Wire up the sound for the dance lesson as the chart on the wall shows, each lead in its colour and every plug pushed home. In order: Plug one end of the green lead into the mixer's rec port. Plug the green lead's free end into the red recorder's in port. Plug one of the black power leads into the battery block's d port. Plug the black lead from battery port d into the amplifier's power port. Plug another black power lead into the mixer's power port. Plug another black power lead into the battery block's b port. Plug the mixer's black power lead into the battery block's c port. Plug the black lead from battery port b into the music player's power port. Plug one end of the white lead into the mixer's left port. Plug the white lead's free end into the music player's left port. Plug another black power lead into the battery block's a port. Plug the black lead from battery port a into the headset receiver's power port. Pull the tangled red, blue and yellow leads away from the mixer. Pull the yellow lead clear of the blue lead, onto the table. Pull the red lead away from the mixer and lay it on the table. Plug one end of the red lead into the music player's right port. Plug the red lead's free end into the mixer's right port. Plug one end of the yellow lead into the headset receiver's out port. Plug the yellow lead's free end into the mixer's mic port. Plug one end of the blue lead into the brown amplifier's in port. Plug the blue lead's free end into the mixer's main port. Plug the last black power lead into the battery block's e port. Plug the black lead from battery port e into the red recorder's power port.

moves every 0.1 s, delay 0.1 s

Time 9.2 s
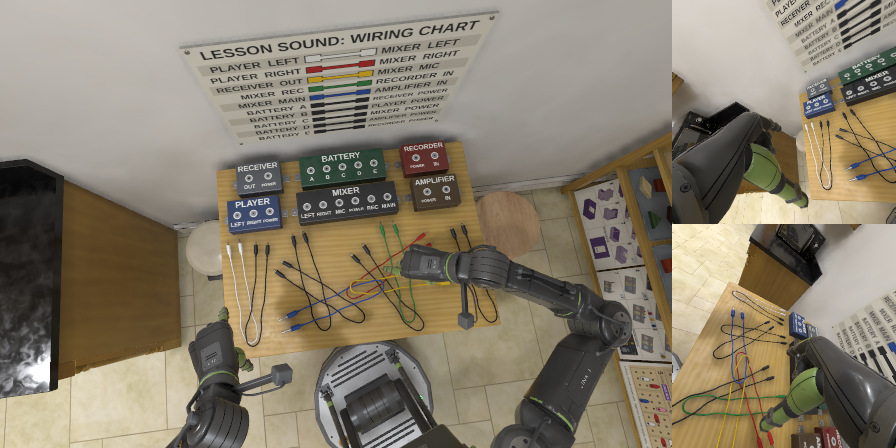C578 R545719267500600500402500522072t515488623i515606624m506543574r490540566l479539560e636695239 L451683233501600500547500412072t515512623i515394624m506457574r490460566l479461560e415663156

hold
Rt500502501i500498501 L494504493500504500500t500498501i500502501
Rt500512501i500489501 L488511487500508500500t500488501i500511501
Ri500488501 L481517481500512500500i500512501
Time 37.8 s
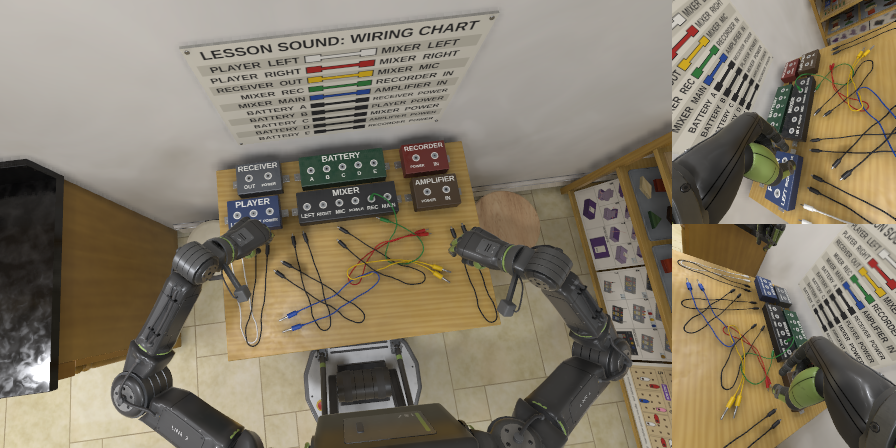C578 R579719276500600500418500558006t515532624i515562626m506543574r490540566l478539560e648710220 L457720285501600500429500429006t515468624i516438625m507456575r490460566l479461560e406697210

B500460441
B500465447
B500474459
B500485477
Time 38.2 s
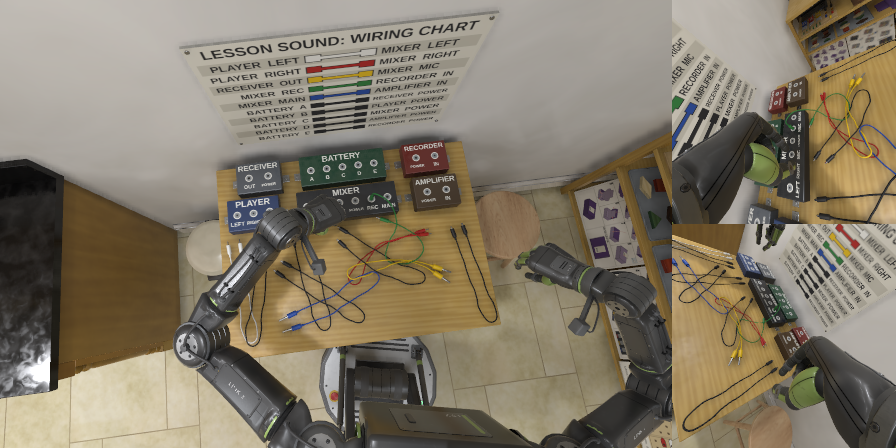C578 R617720267499600500430499571006t515532624i515562626m506543574r490540566l478539560e672710200 L499719297499600500418499443006t515468624i516438625m507456575r490460566l479461560e432697231

hold
hold
R498499500500500499500
R502500499
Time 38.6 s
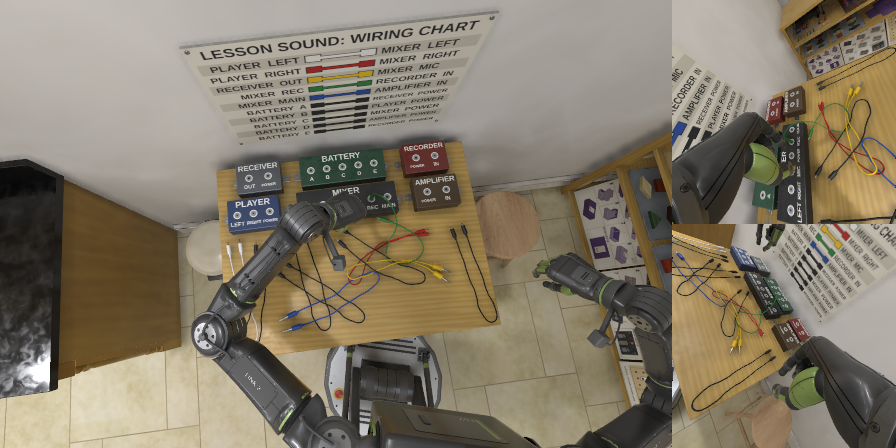C578 R623719263500600500432500574006t515532624i515562626m506543574r490540566l478539560e677710195 L506719298500600500416500446006t515468624i516438625m507456575r490460566l479461560e438697235

hold
hold
hold
hold
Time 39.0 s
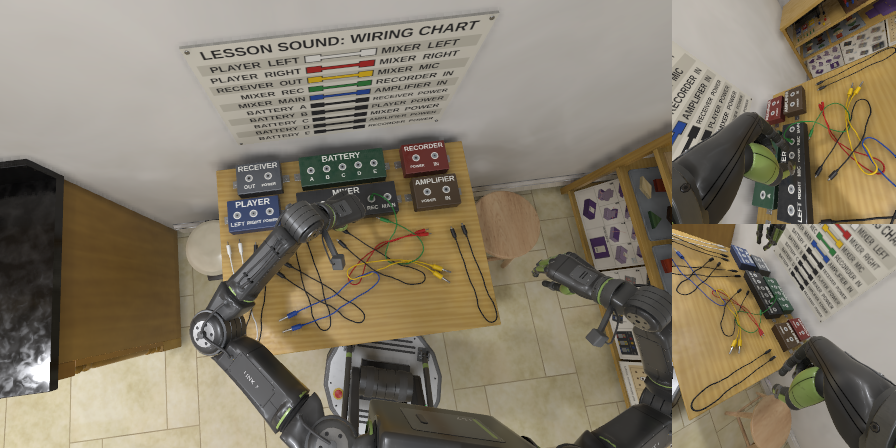C578 R623719263500600500432500574006t515532624i515562626m506543574r490540566l478539560e677710194 L507719298500600500416500446006t515468624i516438625m507456575r490460566l479461560e438697235

L498499499
hold
L504497501501499501500
L511493504504497502500
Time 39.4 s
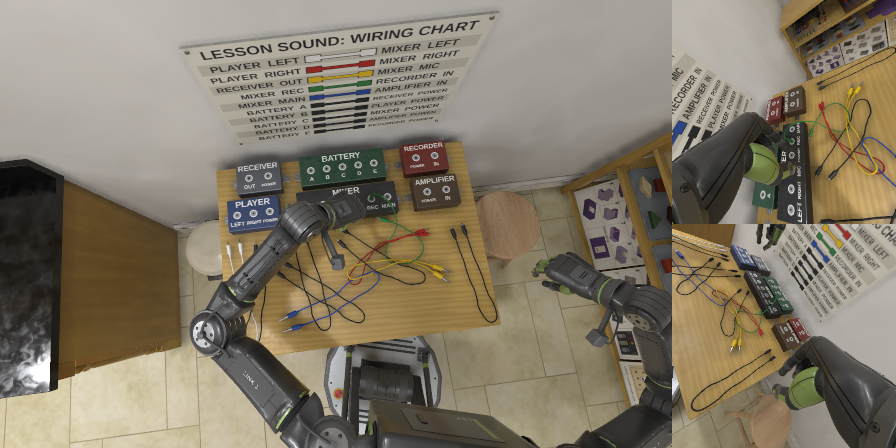C578 R623719263500600500432500574006t515532624i515562626m506543574r490540566l478539560e677710194 L506719298500600500416500446006t515468624i516438625m507456575r490460566l479461560e438697235

L519494508507494504500
L527500512509491506500
L534507515512489508500
L538513517514487510500
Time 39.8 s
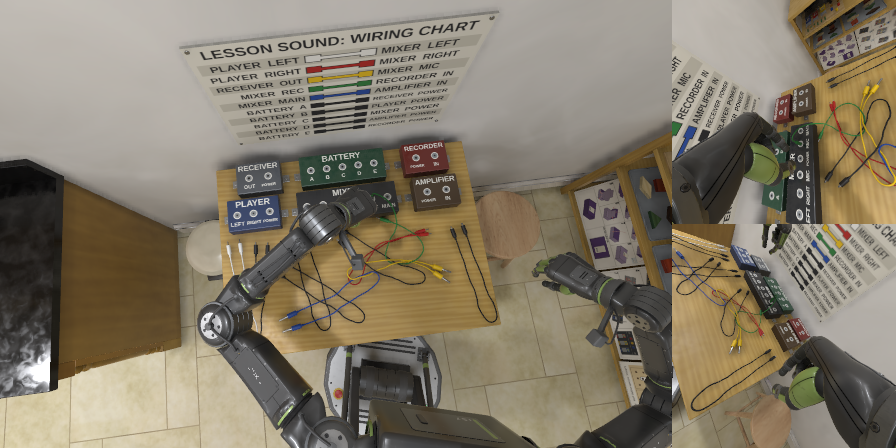C578 R623719263500600500432500574006t515532624i515562626m506543574r490540566l478539560e677710194 L514718303493599508421500439006t515468624i516438625m507456575r490460566l479461560e443697241

L540518516515486512500
L539522513515485514500
L537526509514485514500
L535530505513485515500
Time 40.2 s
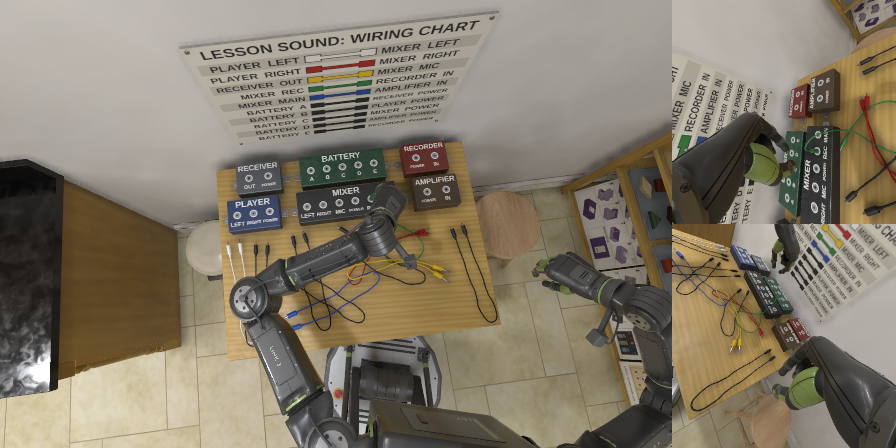C578 R623719263500600500432500574006t515532624i515562626m506543574r490540566l478539560e677710195 L530726311472593524435500424006t515468624i516438625m507456575r490460566l479461560e459700252

L533535501512485516500
L531539498511485516500e560515511
L528542494510486515500e559516505
L526545491509488515500
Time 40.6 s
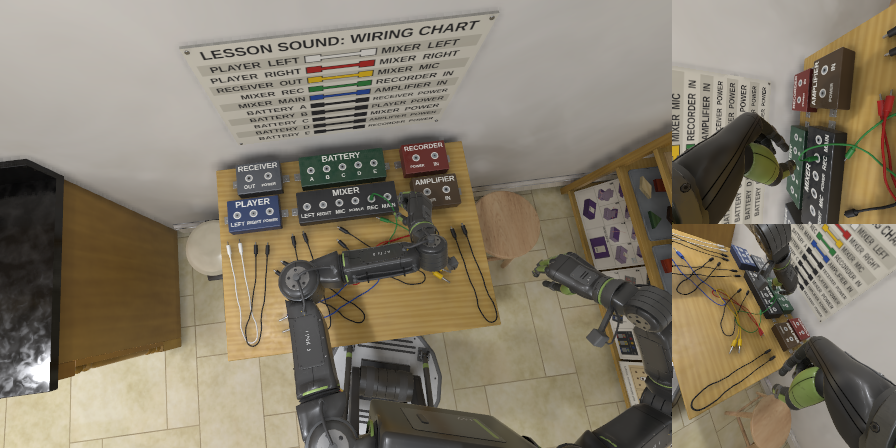C578 R623719263500600500432500574006t515532624i515562626m506543574r490540566l478539560e677710194 L544741313446579529454502411006t515468624i516438625m507456575r490460566l479461560e484706259

L521545491506490512500
L515541492504493509500
L508534493503496506500
L504527495502497503500
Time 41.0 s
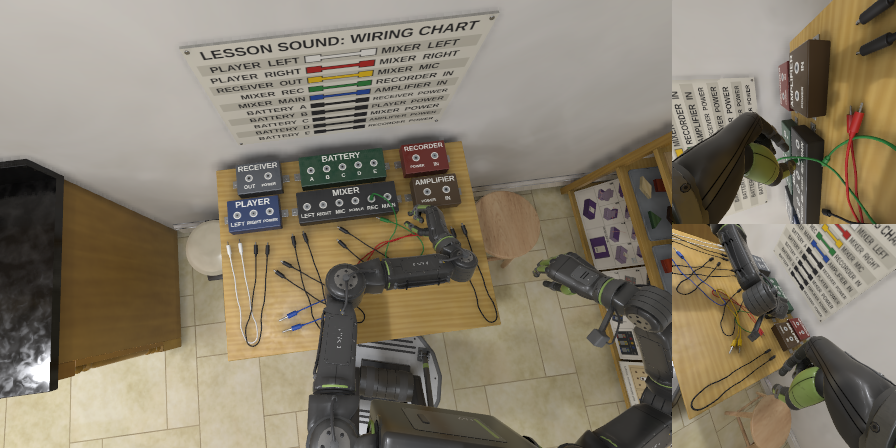C578 R623719263500600500432500574006t515532624i515562626m506543574r490540566l478539560e677710195 L553759310428564527468503405006t515468624i516438625m507456575r490460566l479461560e505715257

L502520497
L501516498500500501500
L499510499
hold
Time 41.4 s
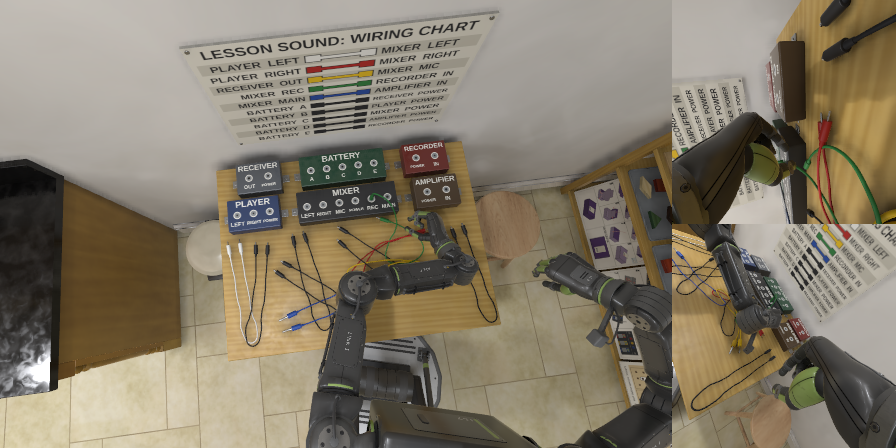C578 R623719263500600500432500574006t515532624i515562626m506543574r490540566l478539560e677710195 L554769309425561525470503405006t515468624i516438625m507456575r490460566l479461560e511720254

hold
hold
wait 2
L499499500
hold
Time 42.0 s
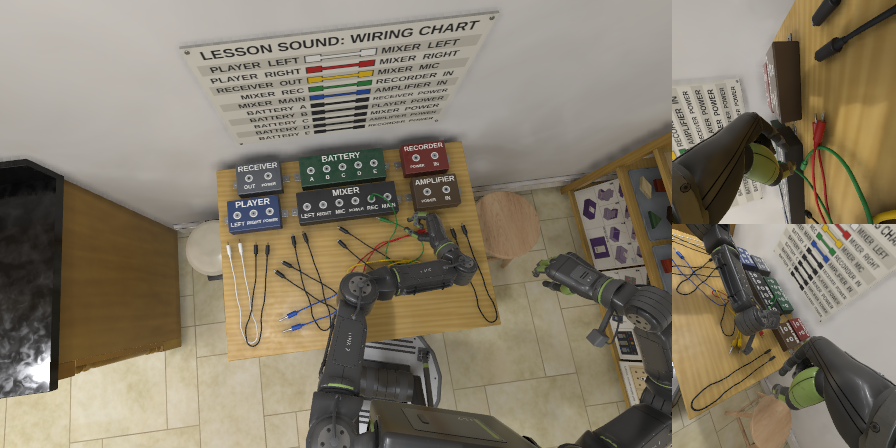C578 R623719263500600500432500574006t515532624i515562626m506543574r490540566l478539560e677710195 L554770309425561526470503405006t515468624i516438625m507456575r490460566l479461560e511721253

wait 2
L498499499
L496501500
L494502501
L494502501
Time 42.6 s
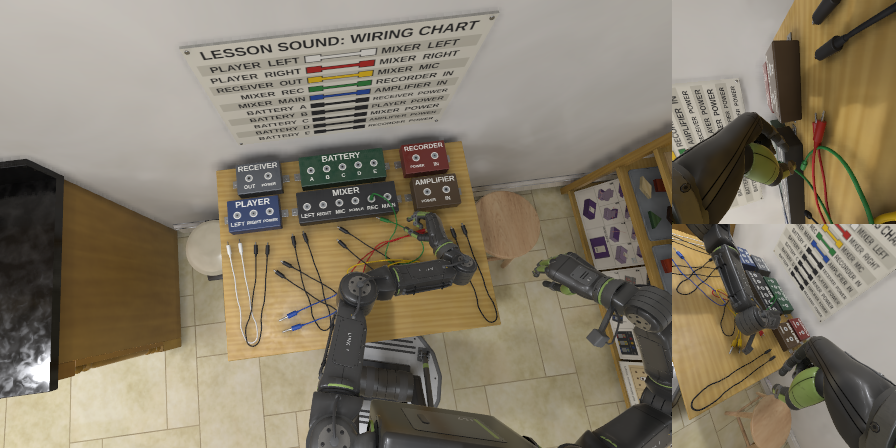C578 R623719263500600500432500574006t515532624i515562626m506543574r490540566l478539560e677710195 L554771309425561526470503405006t515468624i516438625m507456575r490460566l479461560e511721253

L495502501500501499500
L495503501
L494503501
L495502500
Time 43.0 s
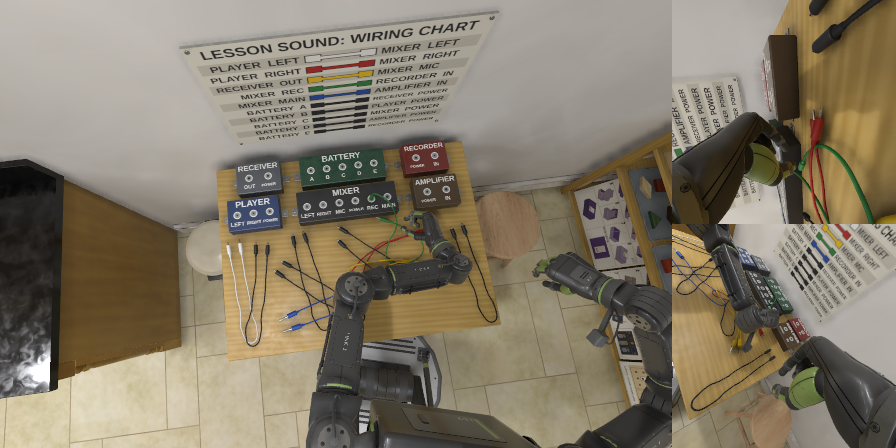C578 R623719263500600500432500574006t515532624i515562626m506543574r490540566l478539560e677710195 L552772310426562526469503405006t515468624i516438625m507456575r490460566l479461560e509722253

L495502500
L495503501e499498501
L494503501
L494502501
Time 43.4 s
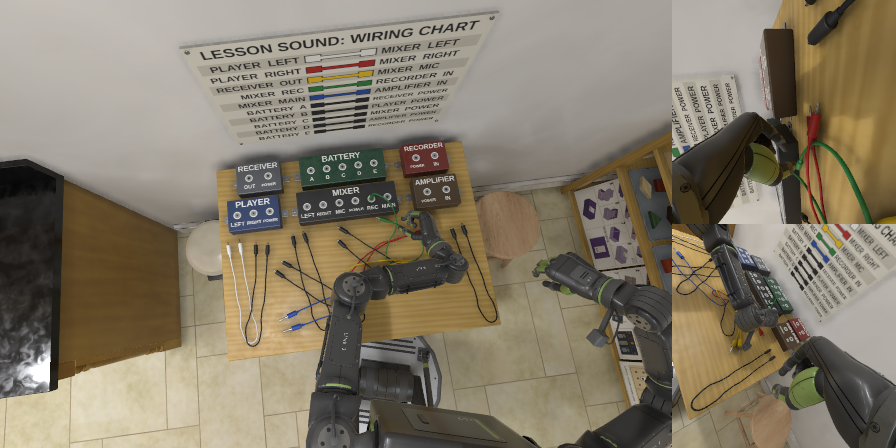C578 R623719263500600500432500574006t515532624i515562626m506543574r490540566l478539560e677710195 L550774310426562526469503405006t515468624i516438625m507456575r490460566l479461560e508722254

L495503500500501500500
L495503500
L495502501
L495502501
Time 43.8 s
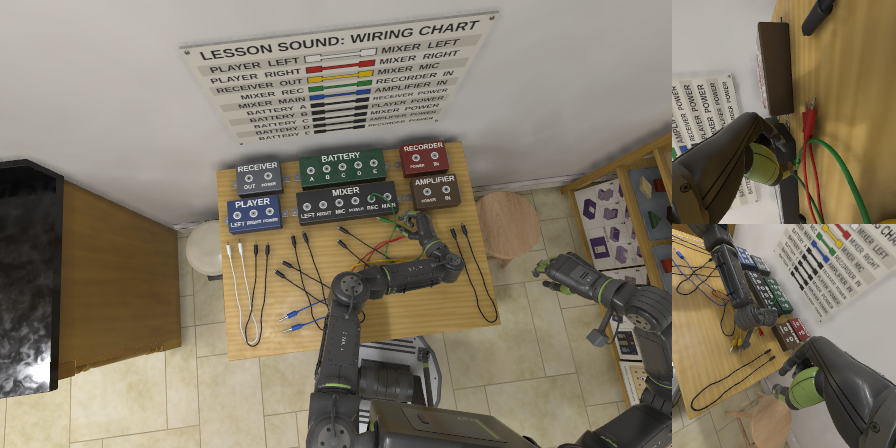C578 R623719263500600500432500574006t515532624i515562626m506543574r490540566l478539560e677710195 L548775311426562527469503405006t515468624i516438625m507456575r490460566l479461560e506722254

L495503500
L495504500
L495504500
L496503500
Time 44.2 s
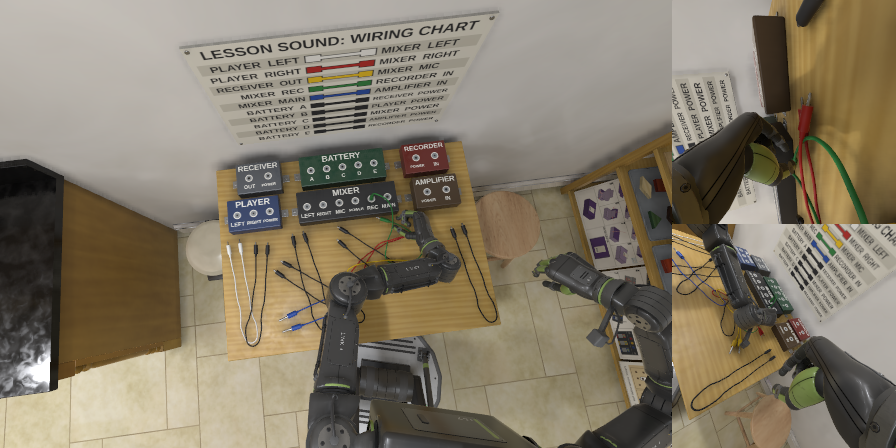C578 R623719263500600500432500574006t515532624i515562626m506543574r490540566l478539560e677710195 L547777312426562527468503405006t515468624i516438625m507456575r490460566l479461560e505723253

L496503501
L496504501
L497504500
L497504499
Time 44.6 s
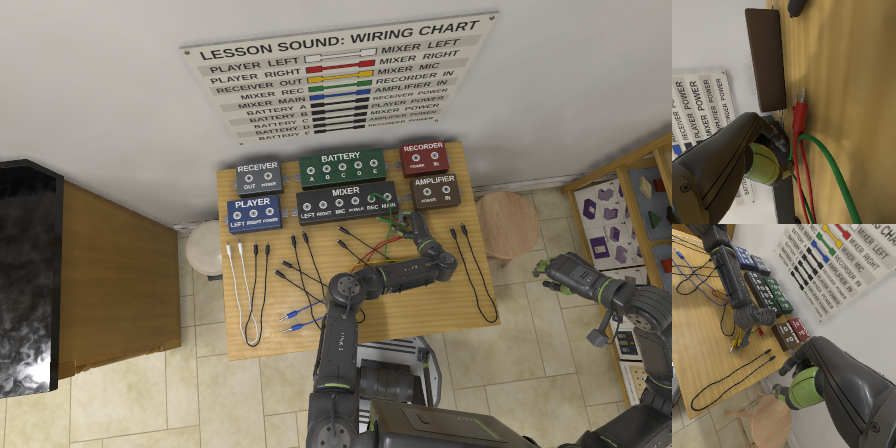C578 R623719263500600500432500574006t515532624i515562626m506543574r490540566l478539560e677710195 L545779312426562527468503405006t515468624i516438625m507456575r490460566l479461560e504724253

L498503499
L498502499
hold
hold
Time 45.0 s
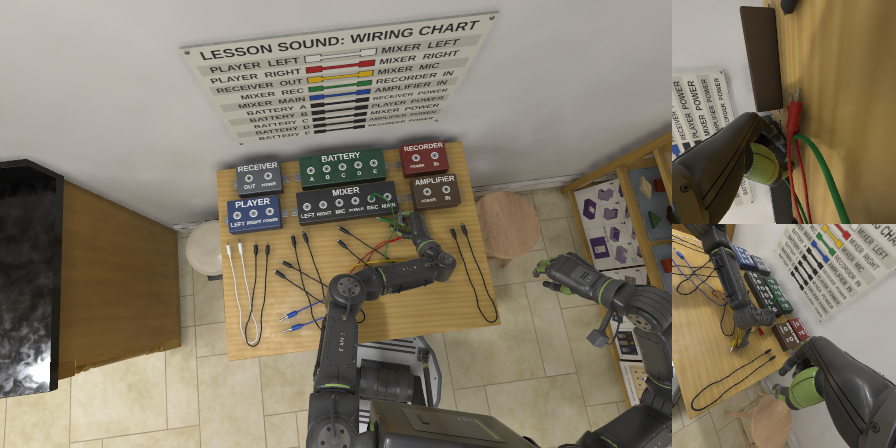C578 R623719263500600500432500574006t515532624i515562626m506543574r490540566l478539560e677710195 L545780312426562527468504405006t514468624i515438625m507456575r490460566l479461560e504724253

Lt502500500
L499502500t503500500
L499503500
L498504499i500499501
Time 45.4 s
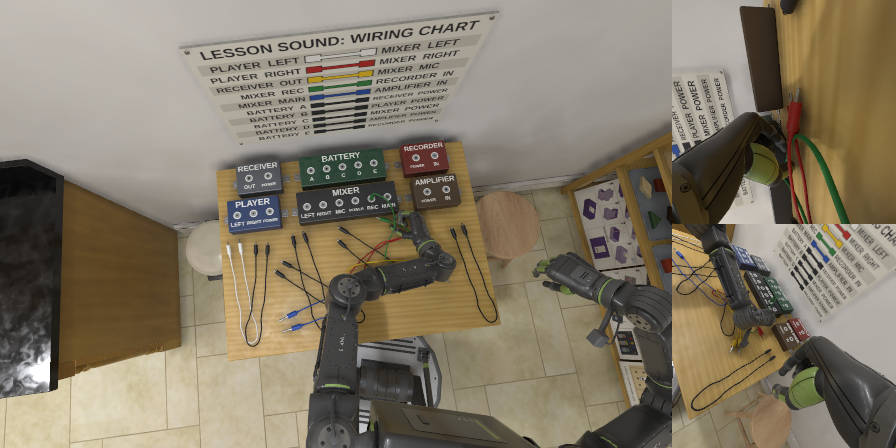C578 R623719263500600500432500574006t515532624i515562626m506543574r490540566l478539560e677710195 L545780312426561527469504405006t513468624i515439625m507456575r490460566l479461560e505724253

Lt503496500i500501501
Lt502495500i500503500
L498504499i501505500
Lt502494500i501506500
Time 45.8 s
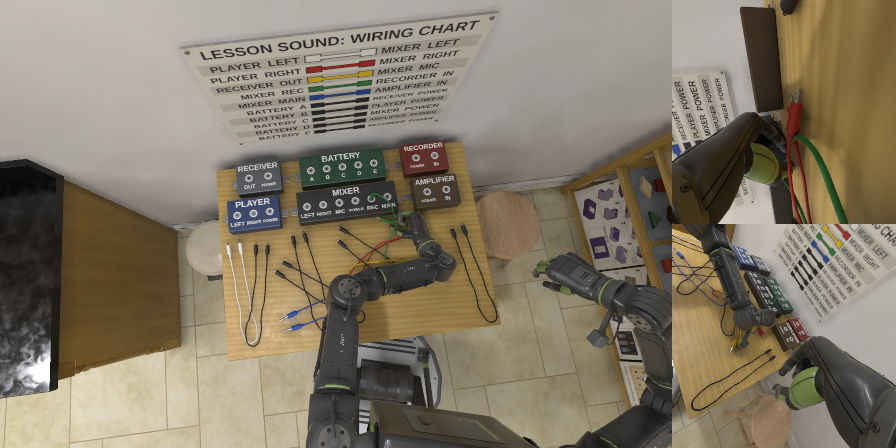C578 R623719263500600500432500574006t515532624i515562626m506543574r490540566l478539560e677710195 L545780312426561527468504405004t513467624i515440626m507456575r490460566l479461560e505724253

Li501506500
Lt501495500i501507499
Lt501495500i501508499
Lt501495500i501509498
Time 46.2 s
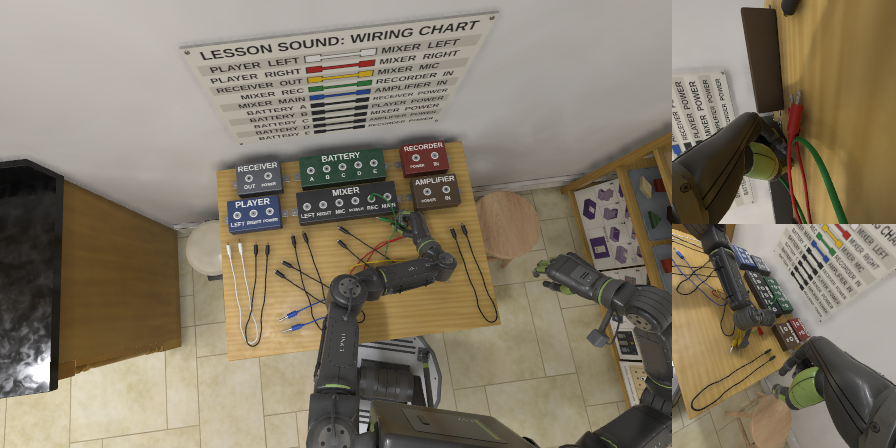C578 R623719263500600500432500574006t515532624i515562626m506543574r490540566l478539560e677710195 L545780313426561528468505405000t514462625i516442627m507456575r490460566l479461560e505724253

Lt501494500i502509498
Lt501493499i502509497
Lt501493499
Lt502493497i502511497m500500499
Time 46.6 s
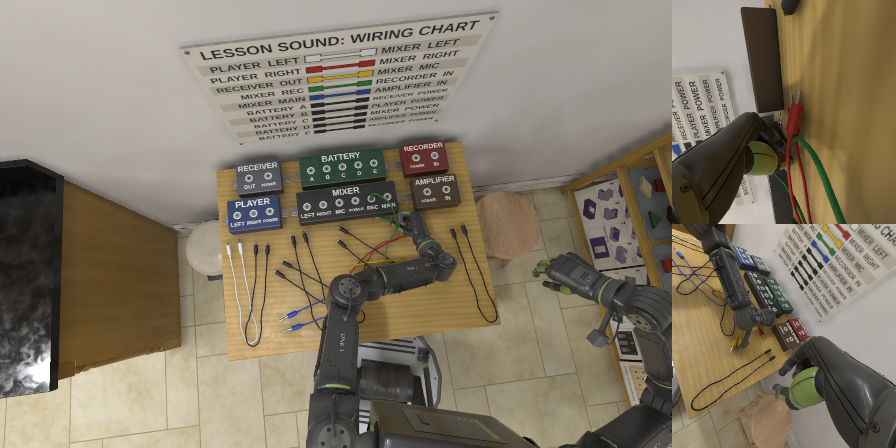C578 R623719263500600500432500574006t515532624i515562626m506543574r490540566l478539560e677710195 L545780313426561528468504405000t514459625i516443627m507456575r490460566l479461560e505724253

Lt502489496i503517495m500500497r500500497l500500498
Lt502486494i503521493l500500497
Lm500500497r500500497l501500497
Lm500500497r500500497l501499497
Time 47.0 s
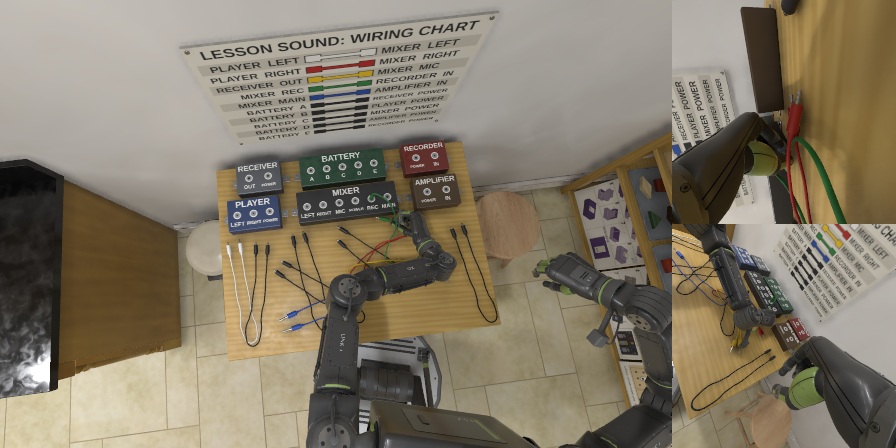C578 R623719263500600500432500574006t515532624i515562626m506543574r490540566l478539560e677710195 L545780313426561528468504405000t514459625i516445626m507456572r490460564l479461558e505724253

Lm500500497r500500497
Lm500500497r500500497l500500498
Lm500500497r500500497l500500498
Lt502483494m500500497l500500498
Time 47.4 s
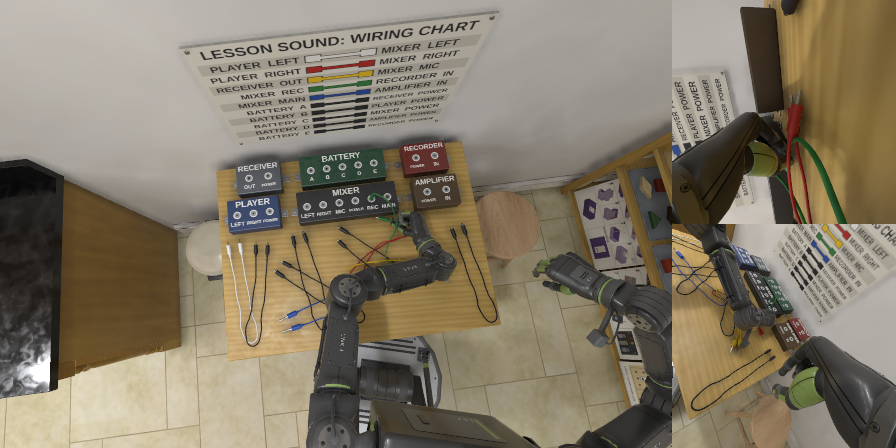C578 R623719263500600500432500574006t515532624i515562626m506543574r490540566l478539560e677710195 L545780313426561528468504405000t514460625i516446626m507456568r491460560l479460555e505724253

L500502497i503519493m500500497r500499498l500499498
L503500496m500500497
L508498495t502482493r499499498l500499499
L515499494m500499498r499499499l500499499
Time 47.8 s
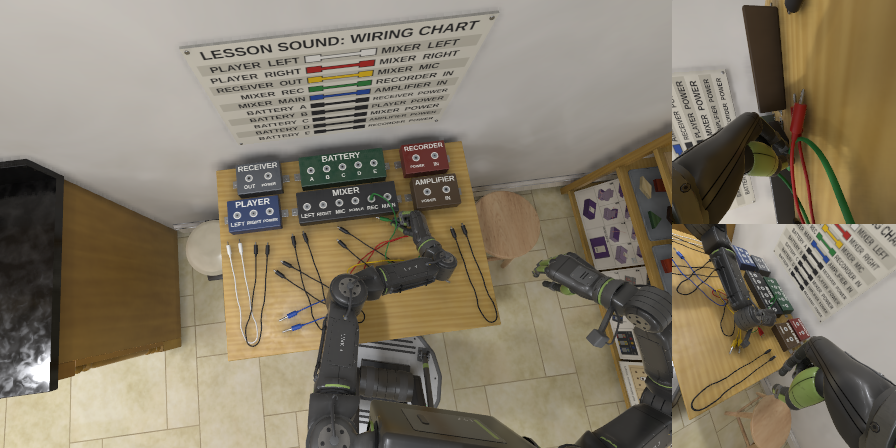C578 R623719263500600500432500574006t515532624i515562626m506543574r490540566l478539560e677710195 L545779313425561527469505405000t518460625i521446627m507456565r491459558l479460552e505724253

L519498494
L521497495i496516493r500498499l500499499
L521495496
L521493496t498485494i495514494
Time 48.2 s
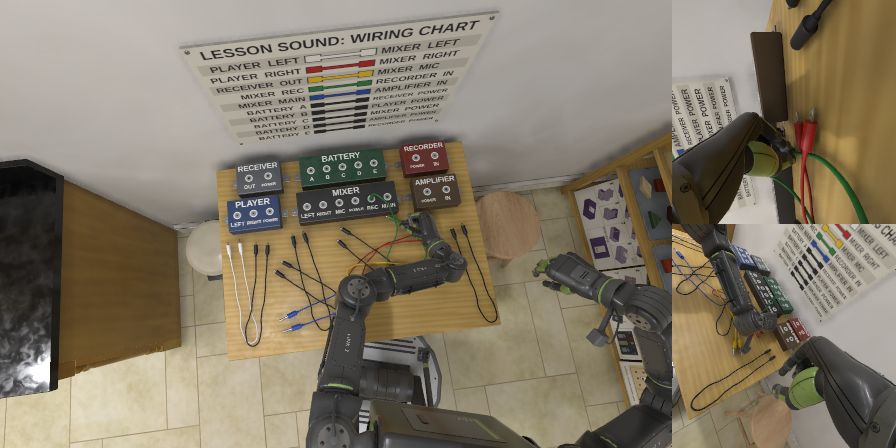C578 R623719263500600500432500574006t515532624i515562626m506543574r490540566l478539560e677710195 L553778311426562527469503405000t519459625i524448626m507455563r490458556l478459551e512724252

L520493496t497489496i494510496
L519494496t498492498i496509497m500500501l500500501
L512495497t501492498r500500501e515495498
Lm500500502l501501501
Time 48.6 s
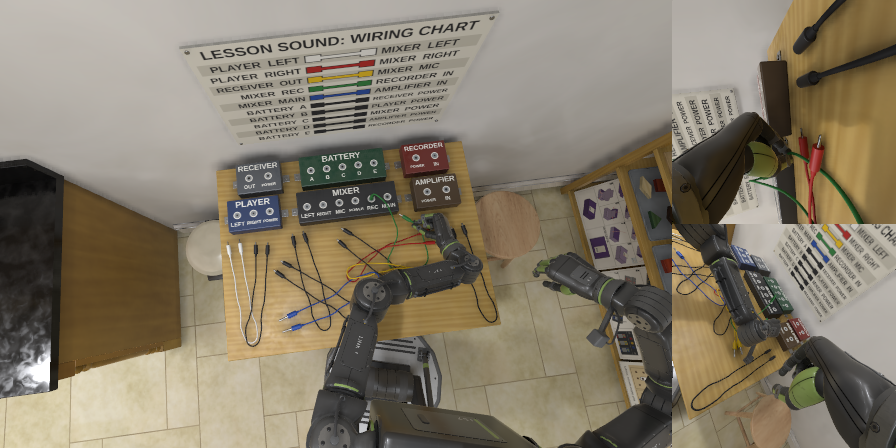C578 R623719263500600500432500574006t515532624i515562626m506543574r490540566l478539560e677710195 L562776310426562527469503405000t514458625i517447626m507455563r490457556l478458551e520723250

Lr500501501l501501501
L499499499
L499499499
hold
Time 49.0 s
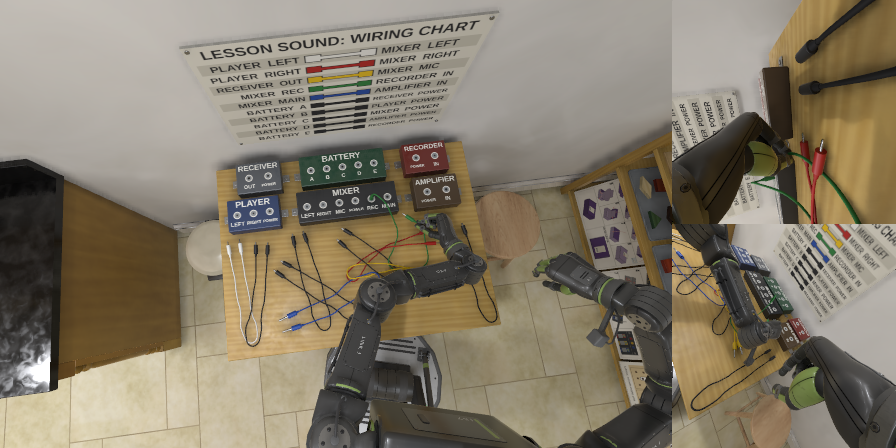C578 R623719263500600500432500574006t515532624i515562626m506543574r490540566l478539560e677710195 L563776310426562527468503405000t514458625i517447626m507455565r490458557l479459552e522722250

hold
L499496499r500500501
L498492498500500499500
L496489498499500497500
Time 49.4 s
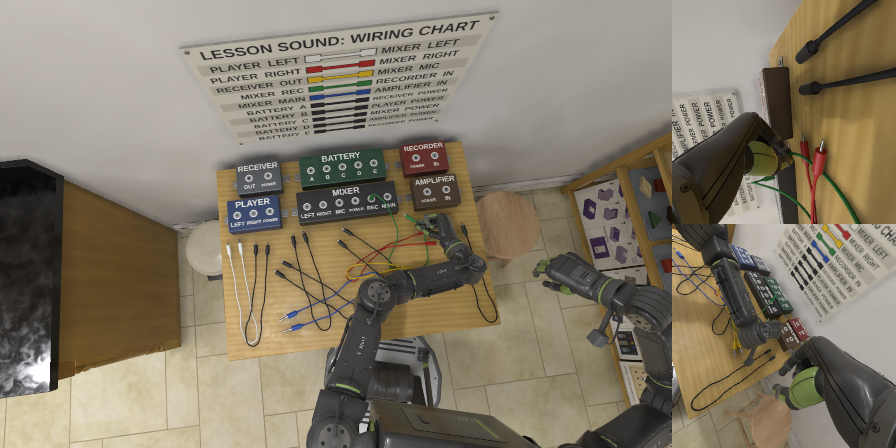C578 R623719263500600500432500574006t515532624i515562626m506543574r490540566l478539560e677710195 L563775310426562527468503405000t514458625i517447626m507455565r490458558l479459552e522722250

L494488497499499496500
L492485494498498493500
L489481491496498490500
L484477489495497486500t501491497i501511496
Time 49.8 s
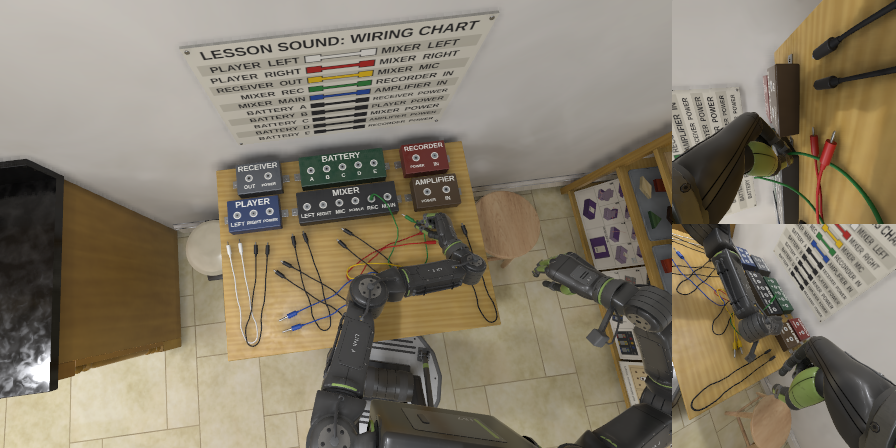C578 R623719263500600500432500574006t515532624i515562626m506543574r490540566l478539560e677710195 L562771308430567525470504405000t514458625i517447626m507455565r490458558l479459552e516720253

L481475486494496482500t502490497i502512496r500499499
L477474484493496478500t502488496i502513495m500500499r500499498l500499499e452498504
L474474482492496476500t502487495i502515494e448499500
L473475481493495474500t502485495i502516494m500500498
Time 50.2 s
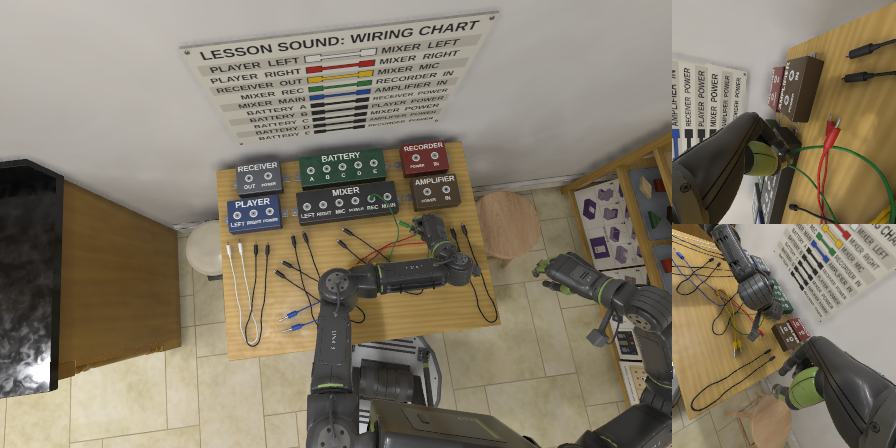C578 R623719263500600500432500574006t515532624i515562626m506543574r490540566l478539560e677710195 L555761302450585516475503403000t514458625i517447626m507455565r490457557l478459552e497719256

L473476480493495474500t503485494i503518493
L474478480493495474500
L474479481494495474500
L473480480494495474500
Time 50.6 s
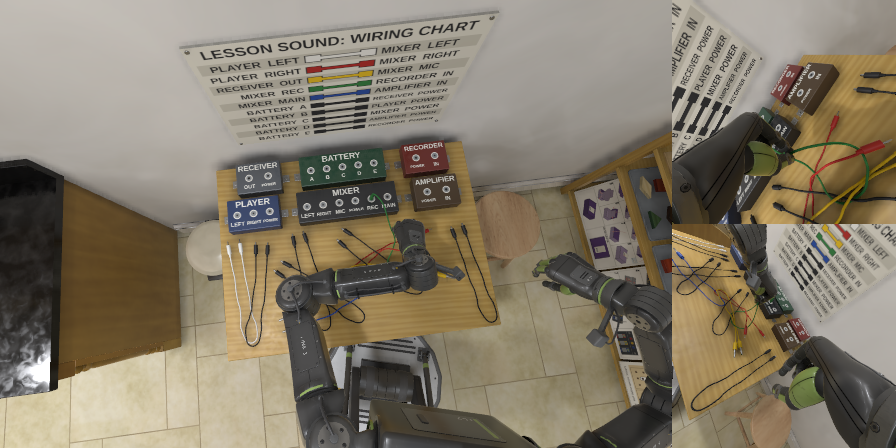C578 R623719263500600500432500574006t515532624i515562626m506543574r490540566l478539560e677710194 L545751294486599505482502402000t518458625i523448626m507455563r490457557l478458551e474722250

L472481480494496474500i495516493e448501469
L473482480495496473500t499484494
L473483480496495473500
L475485481497496475500
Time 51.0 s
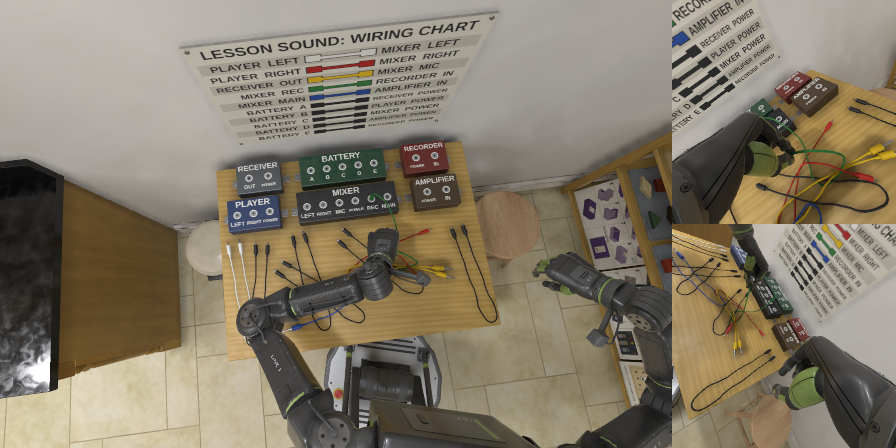C578 R623719263500600500432500574006t515532624i515562626m506543574r490540566l478539560e677710194 L536743285526597498489501401000t516458625i523449626m507455563r490457557l478458551e452723237

L478486482497497478500
L483489485498497482500
L488492489499498486500t501486495i497514494r499500499
L494495494499499492500t500487496i496512495
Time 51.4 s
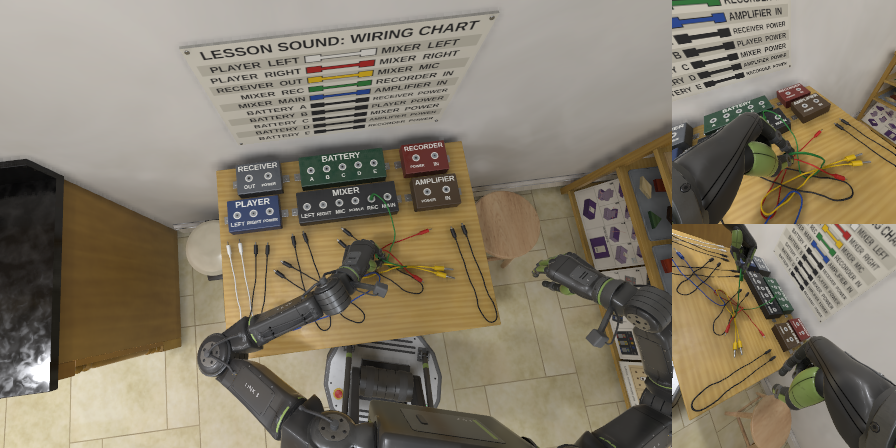C578 R623719263500600500432500574006t515532624i515562626m506543574r490540566l478539560e677710194 L527737278556583498495500400000t516459625i522449626m507455563r490457557l478458551e434718218

L498498498t501492497i497508497
Lm500500501r500500501
Lt504492498m500500502l500501501
hold
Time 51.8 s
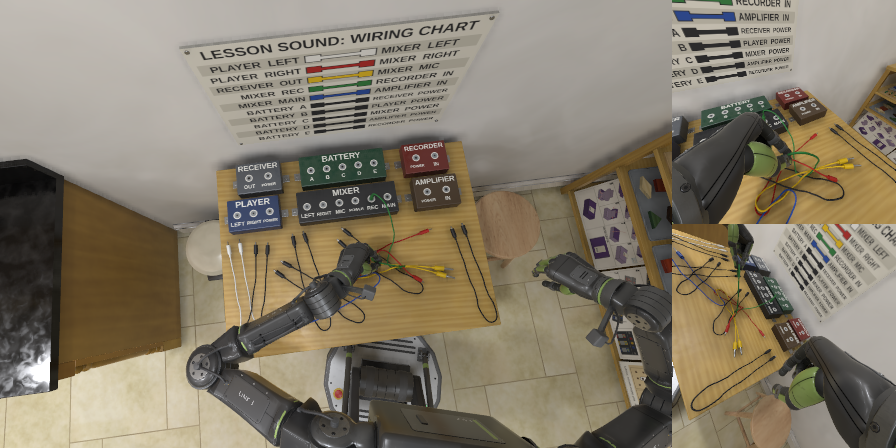C578 R623719263500600500432500574006t515532624i515562626m506543574r490540566l478539560e677710195 L526736276562579497496500400000t512458624i517448626m507455563r490457556l478458551e431716214

hold
Lr500500501
hold
L500500499
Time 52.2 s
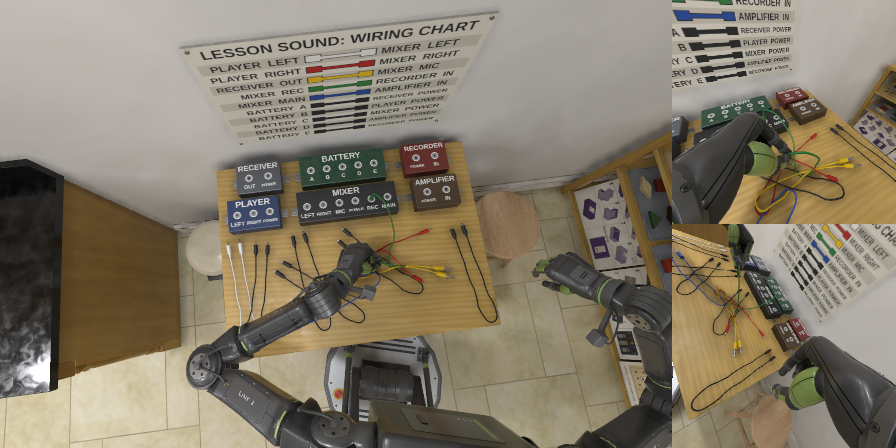C578 R623719263500600500432500574006t515532624i515562626m506543574r490540566l478539560e677710195 L526736276562579497496500400000t512458625i517448626m507455565r490457557l478459552e431716214

hold
hold
hold
B504500500
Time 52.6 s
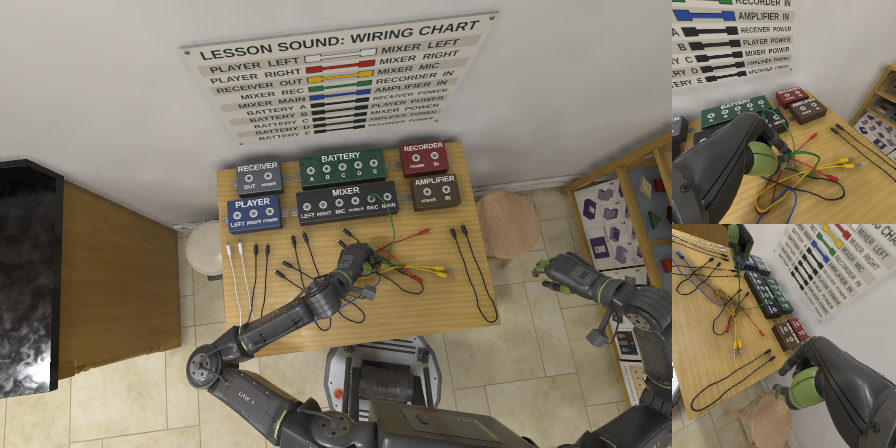C578 R623719263500600500432500574006t515532624i515562626m506543574r490540566l478539560e677710195 L526736276562579497496500400000t512458625i517448626m507455565r490457558l478459552e431716214

B514499500
B527498500
B534497500
B532498500
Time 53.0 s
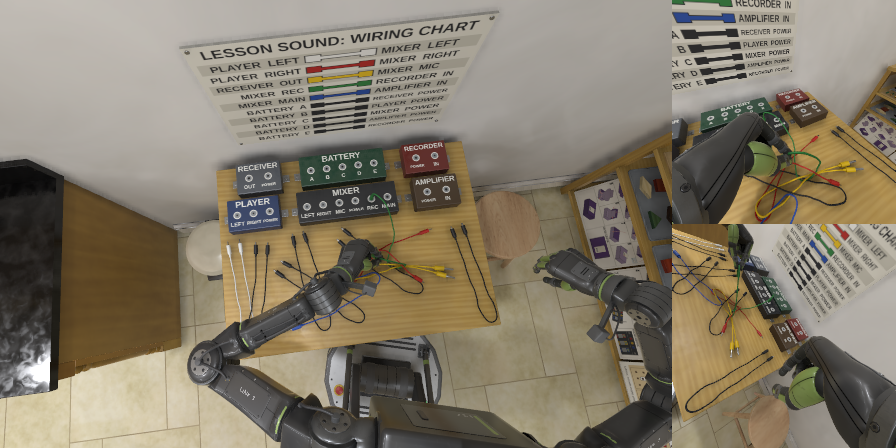C578 R624718267500600501432499574006t515532624i515562626m506543574r490540566l478539560e678710200 L527735280562579498496500400000t512458625i517448626m507455565r490457558l478459552e432716220

B520499500
hold
hold
hold
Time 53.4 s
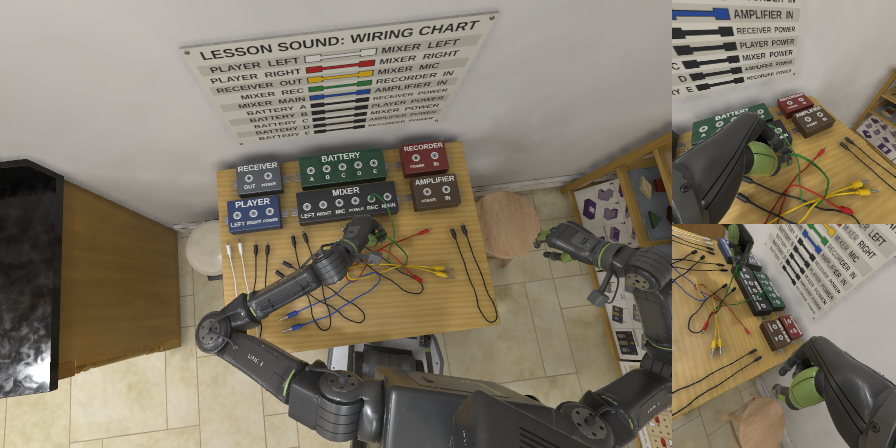C578 R626720280500600499432500574006t515532624i515562626m506543574r490540566l478539560e680710209 L529737293561579497496499400000t512458625i517448626m507455565r490457558l478459552e433716229

hold
hold
hold
hold
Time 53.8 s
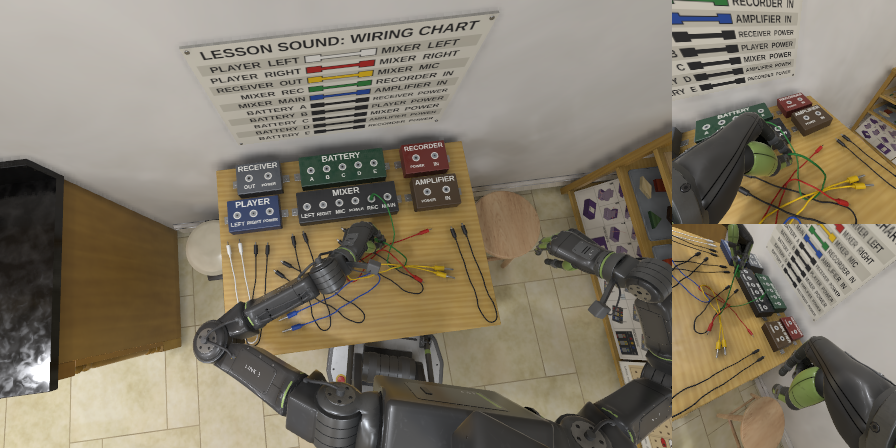C578 R626719277500600500432500574006t515532624i515562626m506543574r490540566l478539560e680710209 L529736290562579498496500400000t512458625i517448626m507455565r490457558l478459552e434716228

L499498497
hold
hold
hold
